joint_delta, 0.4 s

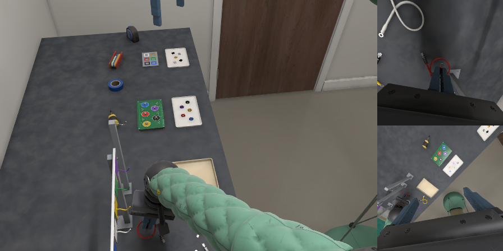R joints 127 -3 -116 47 -45 97 -136, 894 147 481, 0 0 -100, 0 -100 0, 110. L joints -40 127 18 106 95 -52 -24, 761 526 67, 22 14 -97, 85 45 26, 5. Torso joints 545. Camera 452 869 908, 33 -62 -71, -88 -47 0

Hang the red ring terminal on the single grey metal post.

R499499500497500501499500 L569542511555431483408495
